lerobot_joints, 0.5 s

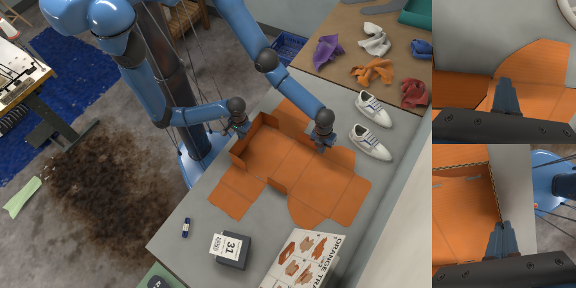R joints -36 -7 111 -1 -103 -55, 334 -32 916, 2 0 -100, -100 -2 -2, 4. L joints -9 38 37 -1 -67 -80, 653 134 861, 14 0 -99, 99 1 14, 0. Torso joints 800. Base. Camera 805 -537 2030, -42 31 -85, 77 62 -15
{"right_j1.pos": -36.5, "right_j2.pos": -7.1, "right_j3.pos": 110.9, "right_j4.pos": -0.7, "right_j5.pos": -102.8, "right_j6.pos": -54.7, "right_grip.pos": 4, "left_j1.pos": -8.5, "left_j2.pos": 37.7, "left_j3.pos": 37.5, "left_j4.pos": -1.3, "left_j5.pos": -67.4, "left_j6.pos": -80.5, "left_grip.pos": 0, "t1.pos": 800.3, "forward.pos": 0.0, "left.pos": 0.0, "turn_left.pos": 0.0}

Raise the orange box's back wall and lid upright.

{"right_j1.pos": -36.0, "right_j2.pos": -6.7, "right_j3.pos": 110.1, "right_j4.pos": 0.1, "right_j5.pos": -103.3, "right_j6.pos": -54.9, "right_grip.pos": 1, "left_j1.pos": -8.5, "left_j2.pos": 27.9, "left_j3.pos": 56.7, "left_j4.pos": -0.9, "left_j5.pos": -77.9, "left_j6.pos": -80.7, "left_grip.pos": 0, "t1.pos": 800.0, "forward.pos": 0.1, "left.pos": 0.0, "turn_left.pos": 0.0}
